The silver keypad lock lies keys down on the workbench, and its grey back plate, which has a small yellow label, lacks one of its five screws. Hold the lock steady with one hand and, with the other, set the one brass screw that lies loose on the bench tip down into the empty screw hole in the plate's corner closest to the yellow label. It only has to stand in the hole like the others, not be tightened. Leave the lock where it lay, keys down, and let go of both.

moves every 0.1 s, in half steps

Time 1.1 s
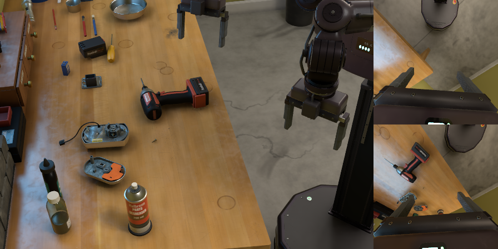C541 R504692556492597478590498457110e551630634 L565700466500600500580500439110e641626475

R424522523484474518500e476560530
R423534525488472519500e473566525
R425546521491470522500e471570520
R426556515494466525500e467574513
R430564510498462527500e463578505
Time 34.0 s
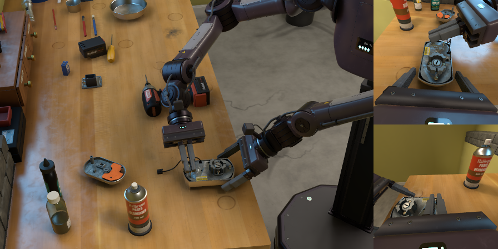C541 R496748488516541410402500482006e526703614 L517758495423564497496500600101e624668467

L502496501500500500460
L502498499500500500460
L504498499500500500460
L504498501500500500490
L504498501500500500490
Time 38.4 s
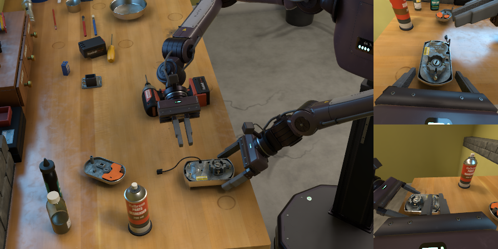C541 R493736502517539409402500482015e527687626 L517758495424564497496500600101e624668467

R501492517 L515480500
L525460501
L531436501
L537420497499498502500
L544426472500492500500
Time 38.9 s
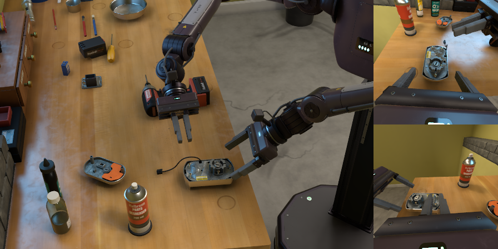C541 R493735504517539409402500482015e527684627 L522748495423564497495500600101e631659463

L551442442500488500500e550456474
R504498501 L551460422500484500500
L551474409500480500500
L550482406500480500500
L548484404500480500500
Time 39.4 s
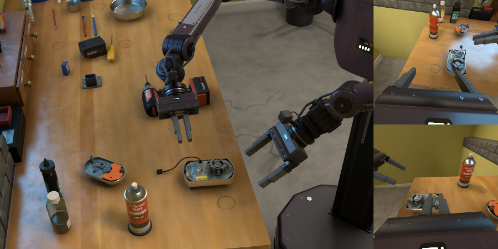C541 R493735504517539409402500482015e527684627 L536735474425564484479500598101e647650454

L548484406500480500500e550488482
L549484408500480500500e548486487
L547484414500480500500
L542488423500482500500
L532490443500488500500
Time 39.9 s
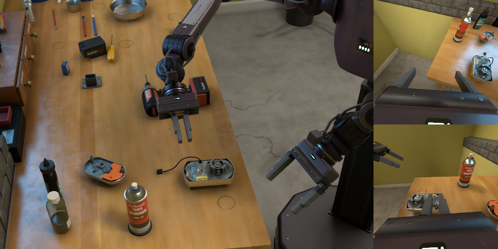C541 R493735504517539409402500482015e527684627 L549731450429564471462500592101e661648450

L522492461500492500500
L512496481
L504498495
hold
hold
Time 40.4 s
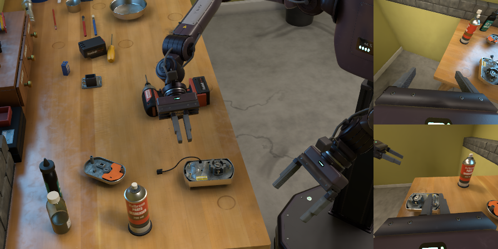C541 R493736504517539409402500482015e527684627 L551731444430564468459500591101e664648449

hold
hold
R505496504
hold
R505496504
hold
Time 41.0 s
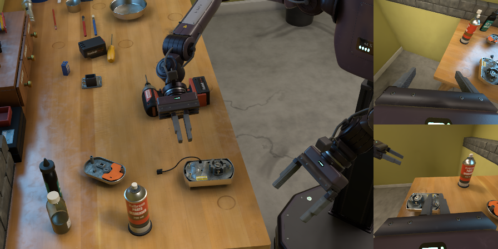C541 R493735504517539409402500482015e527684627 L551731444430564468459500591101e664648449

hold
hold
R505494504504506489540
R508488502510510474540
R510482503514514460540
R512478502519516451540
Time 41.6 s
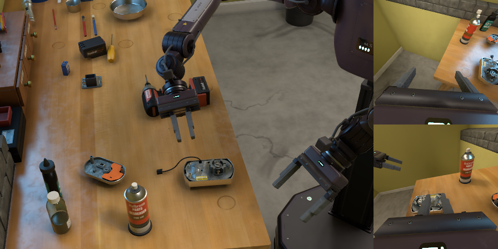C541 R494733504518541411402519489033e527683627 L551731444430564468459500591101e664648449

R516476501523518444540
R521478500528516444540
R525482499532514445539
R531484495535514448500
R537490495540512452500
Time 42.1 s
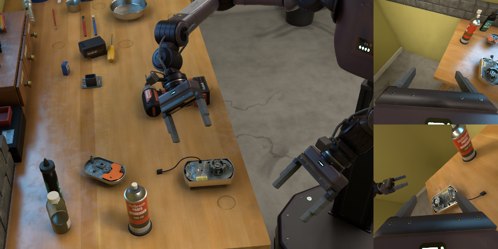C541 R498729503528551419423562512098e524691620 L551731444430564468459500591101e664648449

R542492494545510455500
R544496493552510461500e473504418
R547502491555512471500e471484418
R540504491553512485500e477470430
R536506492547512496500e478452441
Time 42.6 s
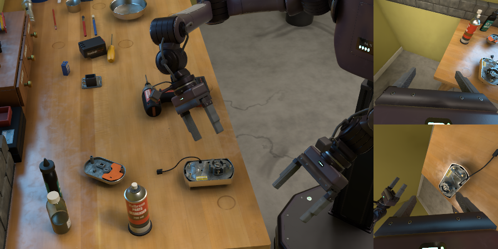C541 R510729500541574446452568556101e517690601 L551731444430564468458500591101e664648449

R533508494546514506500e481436446
R533516494547520517500e485434445
R530520492548526529500e490430438
R523522492543530538500e495436434
R517522493534532546500e502436432
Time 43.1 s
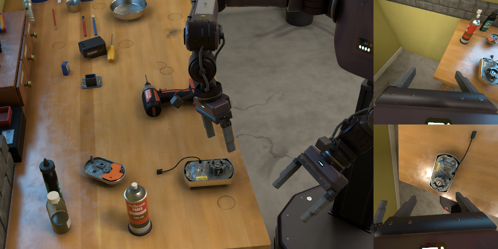C541 R517734498516596477460528587101e514672587 L551731444430564468459500591101e664647449

R512522493524534551500e510436428
R506520494517534553500e514448421
R504520495510532555500e523450411
R502524494504532556500e534446402
R495530494498530554500e542460398
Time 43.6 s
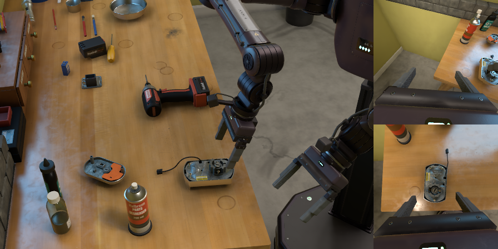C541 R518741496462592494484500599101e520656565 L551731444430564468459500591101e664648449

R492532493495522544500e543476407
R490534497496512526500e535488435
R492530500e521494465
R495516503
R499502504500500500500
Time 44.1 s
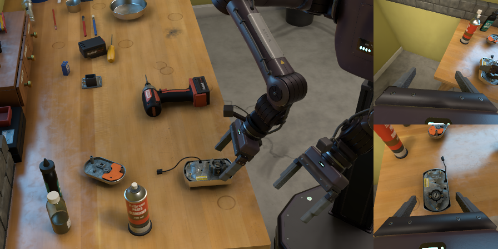C541 R515748495443582497495500600101e527652551 L551731444430564468459500591101e664648449

hold
R504500501
R502504501
R494514500e505500491
R485526500e502504494
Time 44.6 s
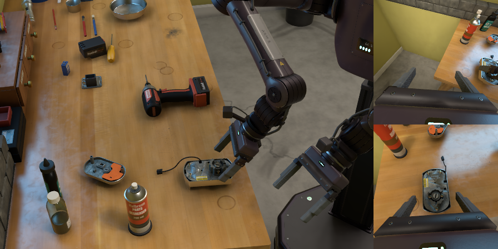C541 R514750495442582498495500600101e527652550 L551731444430564468459500591101e664648449

R485530500498498499500e497516495
R487532500
R491528501
R493520502
R498510501
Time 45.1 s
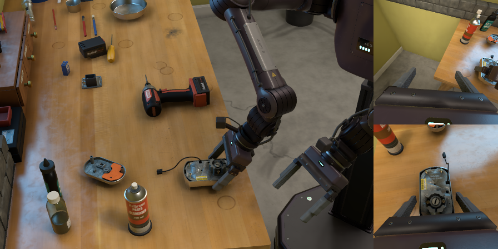C541 R511758494443582497495500600101e526656549 L551731444430564468459500591101e664648449

hold
hold
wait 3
R500498500
hold
hold
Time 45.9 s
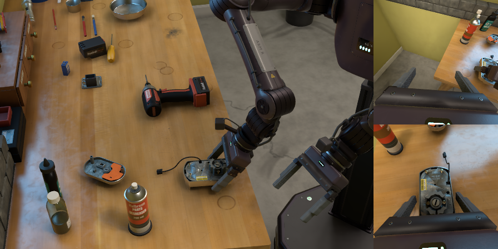C541 R510759494443582497495500600101e526656549 L551731444430564468459500591101e664648449

R501500502500500500460
R501500502500500500460
R501498502500500500460
hold
R502498501
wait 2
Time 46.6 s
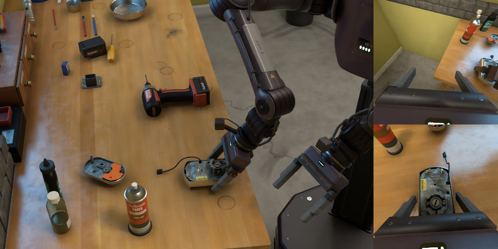C541 R510759494443582497494500600101e526656549 L551731444430564468459500591101e664648449

hold
R501498502500500500460
R502498501500500500490
R502498501500500500490
R502498501500500500490
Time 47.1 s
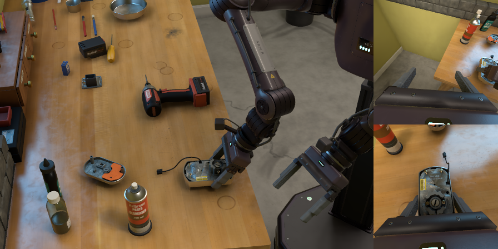C541 R510759494443582497494500600079e526656549 L551731444430564468459500591101e664648449

hold
hold
hold
hold
R502496501
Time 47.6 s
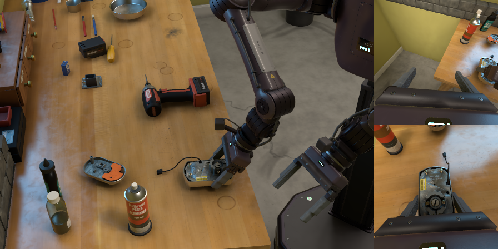C541 R510759494443582497495500600079e526656549 L551731444430564468459500591101e664648449

R502492501
R502488501
R501482502
R501480502
R499480504
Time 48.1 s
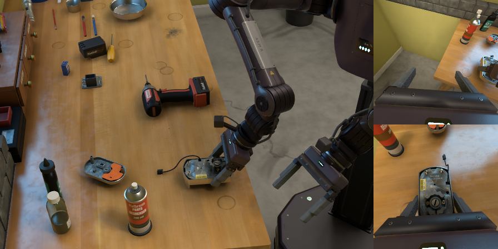C541 R510757494443582497494500600079e526655550 L551731444430564468459500591101e664648449

R496480507
R491484510
R481490513
R474494517
R468494522499502502500
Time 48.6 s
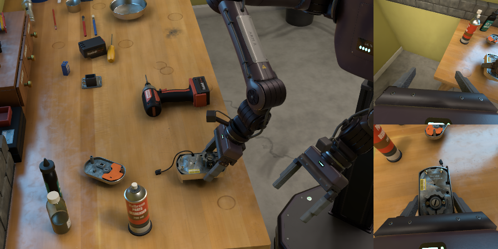C541 R505754498443582497495500600079e524654555 L551731444430564468459500591101e664648449

R461494526
R453494530
R448494532e480514546
R443494535e478522552
R438496538e478530558
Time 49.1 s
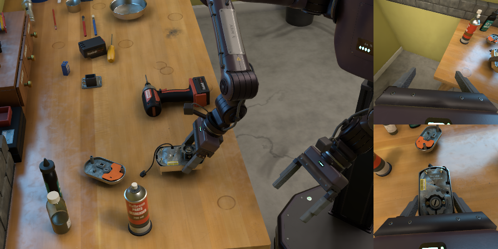C541 R490754506443582497495500600079e519656568 L551731444430564468459500591101e664648449

R435496541e479536561
R433494542e484532558
R431494542e489530555
R431494542e494524548
R433494542e495526542
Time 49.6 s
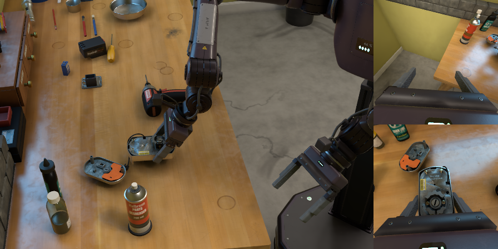C541 R469755517443582497495500600079e515664585 L551731444430564468459500591101e664648449

R433492540
R435494541
R436492537
R441492536
R446492534
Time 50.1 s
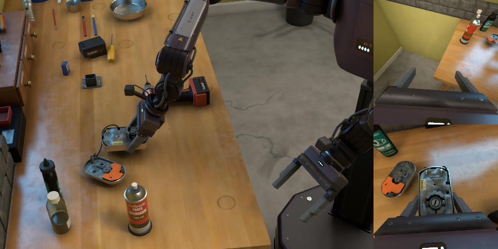C541 R451755528443582497495500600079e515667594 L551731444430564468459500591101e664648449

R451492529
R456494526
R464494522
R471494518
R477496514
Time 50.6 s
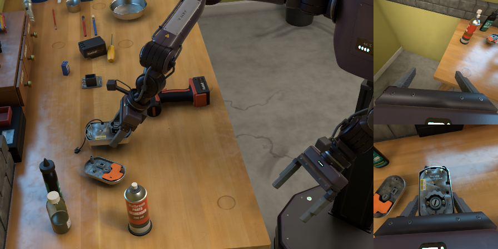C541 R439755534443582497495500600079e515669596 L551731444430564468459500591101e664648449

R484498510
R492502506
R499506504
R502508501
R504506501
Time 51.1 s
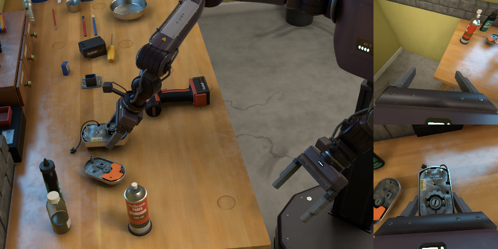C541 R436758535443582497495500600079e515670595 L551731444430564468459500591101e664648449

R504502501
R504500501
hold
R506496502
hold
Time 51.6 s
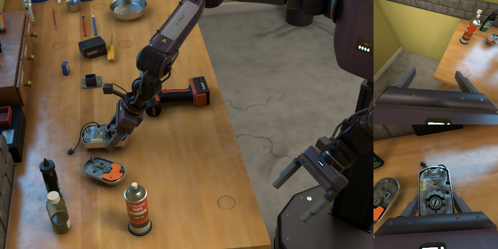C541 R436759535443582497495500600079e515670594 L551731444430564468459500591101e664648449

hold
R504500501500500500522
hold
hold
hold
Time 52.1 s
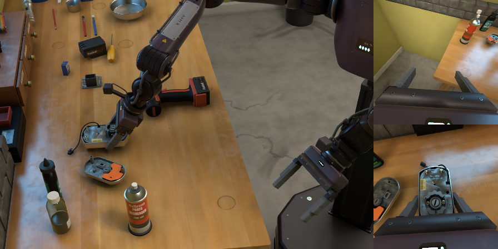C541 R436759535443582497495500600081e515670594 L551731444430564468459500591101e664648449

hold
hold
hold
hold
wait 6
R508486502
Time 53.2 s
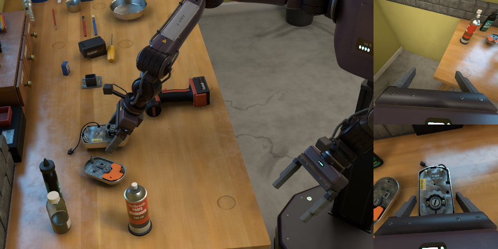C541 R436759535443582497495500600101e515671594 L551731444430564468459500591101e664648449

R514468502
R521444500
R529424501
R535416502
R532416504
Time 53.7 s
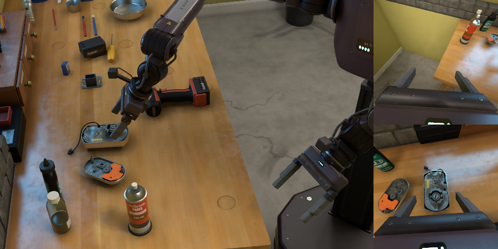C541 R442744535443582497495501600101e516667601 L551731444430564468459500591101e664648449

R527430502
R521450500
R515470500
hold
R503496503
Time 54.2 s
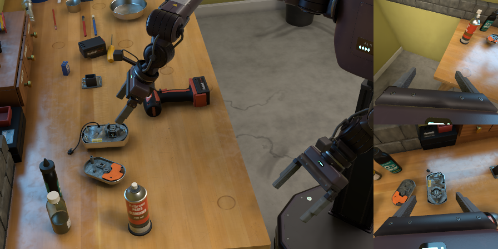C541 R446732535443582497495500600101e517664604 L551731444430564468459500591101e664648449

hold
hold
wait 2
R504496499
hold
R504498499
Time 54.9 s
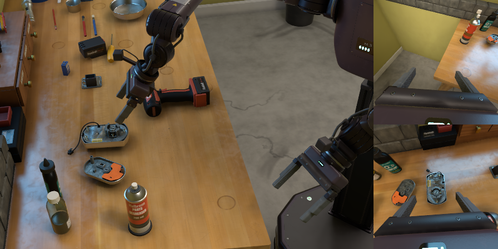C541 R447732535443582497495500600101e517664604 L551731444430564468459500591101e664648449

hold
hold
hold
hold
hold
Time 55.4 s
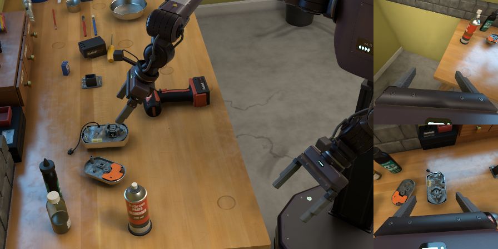C541 R447732535443582497495500600101e517664604 L551731444430564468459500591101e664648449

hold
hold
hold
hold
hold
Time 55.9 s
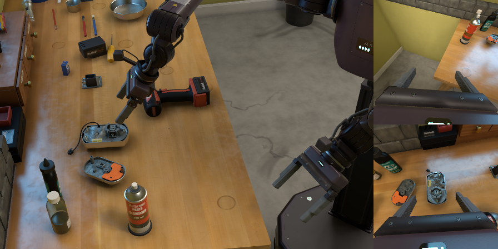C541 R447732535443582497495500600101e517664604 L551731444430564468459500591101e664648449

done
